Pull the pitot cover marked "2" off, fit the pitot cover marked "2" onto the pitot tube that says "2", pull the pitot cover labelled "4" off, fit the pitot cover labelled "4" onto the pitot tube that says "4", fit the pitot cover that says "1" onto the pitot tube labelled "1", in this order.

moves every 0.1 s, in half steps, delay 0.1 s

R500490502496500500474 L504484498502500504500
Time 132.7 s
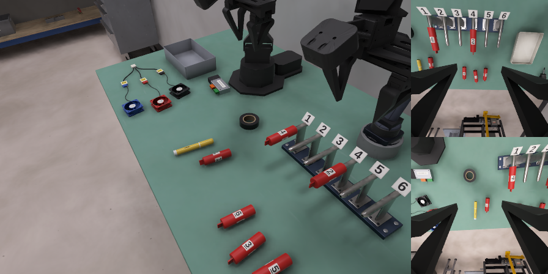C543 R520570399500600501547501412066 L554570334501600499546499411066

R505500493 L507482487
R512514479 L515478472503500506500
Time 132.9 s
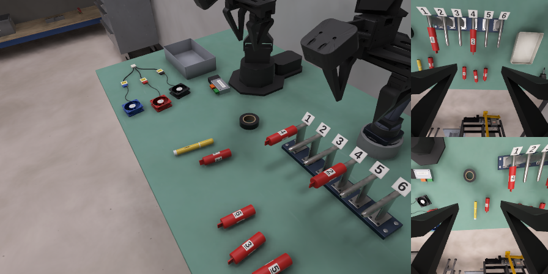C543 R520570399500600501547501412058 L554570334501600499546499411066

R524532457494500499500 L527474447
R537548432492498499500 L542468421
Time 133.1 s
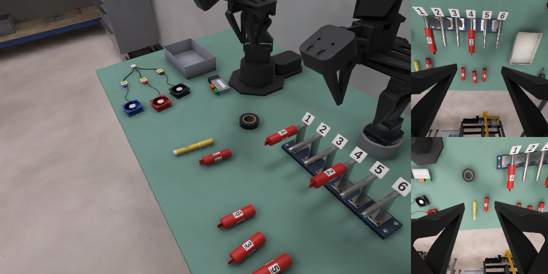C543 R520570398500600501547500412045 L554572334503600498546497411066

R548558413486498497500 L553470404
R554560398482498498500 L558478400
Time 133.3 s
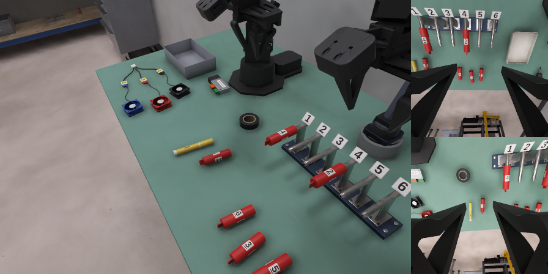C543 R523575392501600499547498412040 L557571327502600499546498411066

R555560392480498498500 L558482402
R555560392480498500500 L559484406
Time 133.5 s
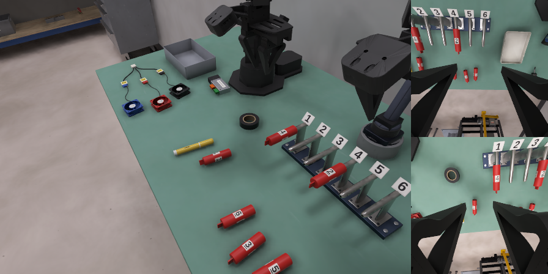C543 R527581384501600494547494412040 L562570319501600499546499411066

R553556390480496500500 L550484417
R553550388478496498500 L536484434
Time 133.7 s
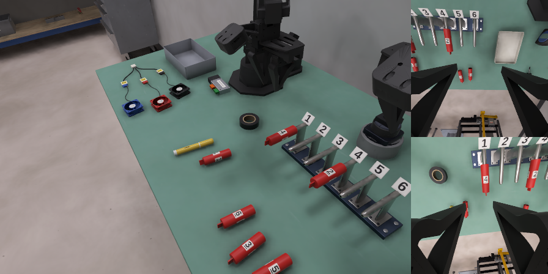C543 R531587376501600490547491412040 L566570312501600499546499411066

R551548386478498498500 L522486458
R551546386478498498500
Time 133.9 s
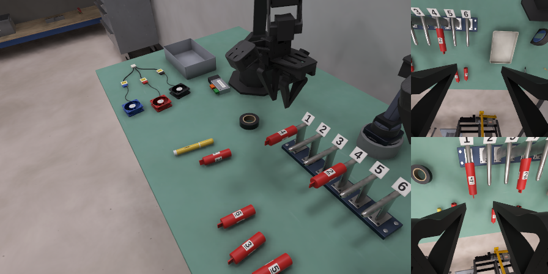C543 R535592367502599486548487414040 L568570307501600499546499411066

R551546386480498500500 L509486489
R553546388480498500500
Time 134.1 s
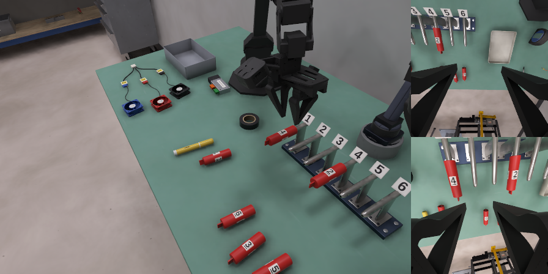C543 R539597358502598481548482414040 L569570306501600499546499411066

R548542399480498500500
R544534413482498500500
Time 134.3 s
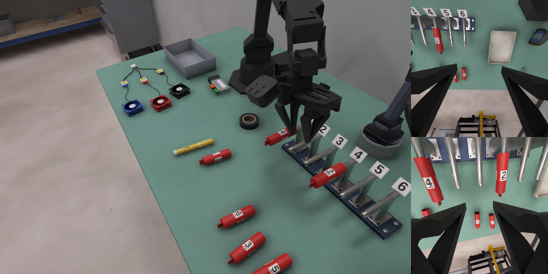C543 R542601352502598478549480415040 L569571305501600499546499411066

R533522430484498500500
R523510447
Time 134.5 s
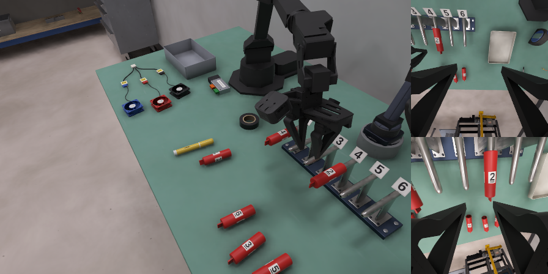C543 R547607344502597474549476416040 L569570305501600499546499411066

R512498463490500499500
R506490475
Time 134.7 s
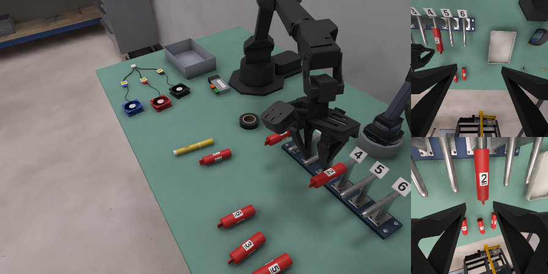C543 R548609341503596473549475417040 L569570305501600499546499411066

hold
hold
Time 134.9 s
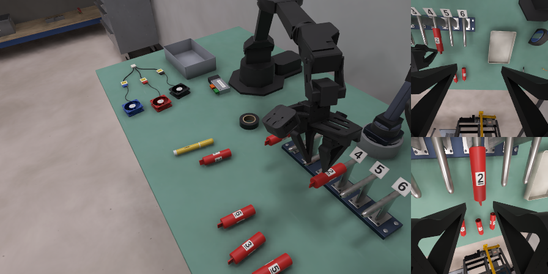C543 R549610339503596472549474417040 L569570305501600499546499411066

hold
R503484492
R508490495492500499500
R512500497490502499500
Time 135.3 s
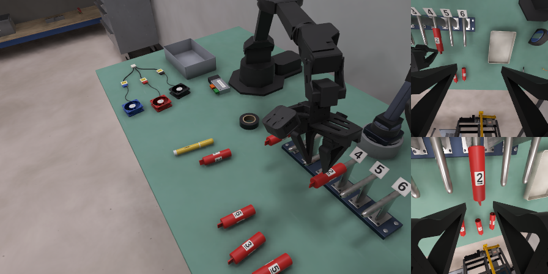C543 R549610339503596471549474417040 L569571305501600499546499411066

R516528494492500501500
R517542488494500501500
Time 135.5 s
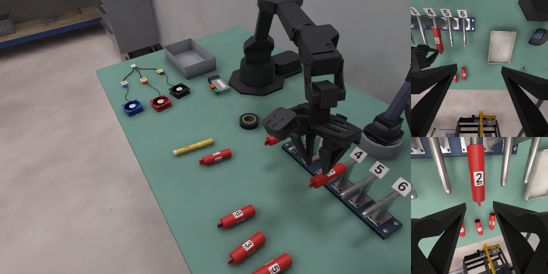C543 R549611338503596471549473417040 L569571305501600499546499411066

R515540484
R509538489
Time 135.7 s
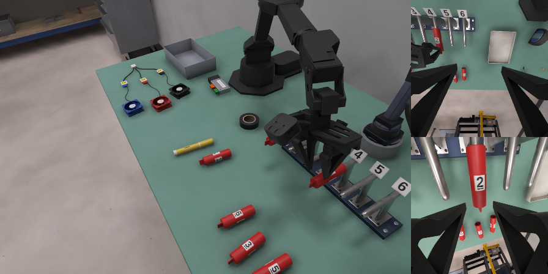C543 R550614338503595470549472417040 L569571305501600499546499411066

R505520493498500500500
hold
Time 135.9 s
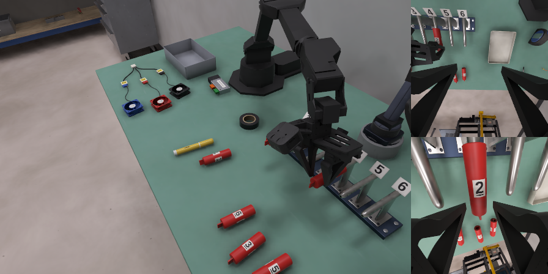C543 R551619337503595469549472417040 L569571305501600499546499411066

hold
R504492496498500500460
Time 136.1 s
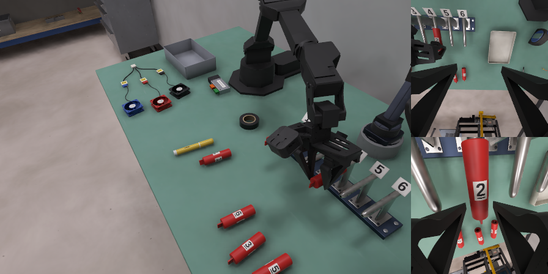C543 R551621337503595470549472417040 L569571305501600499546499411066

hold
hold
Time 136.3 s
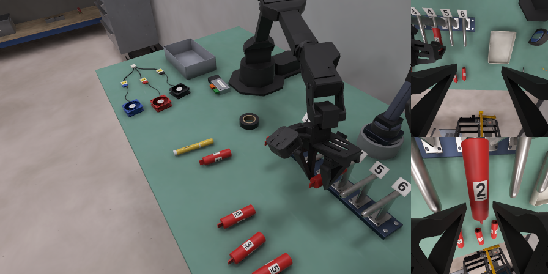C543 R551621337503595470549472417035 L569571305501600499546499411066

hold
hold
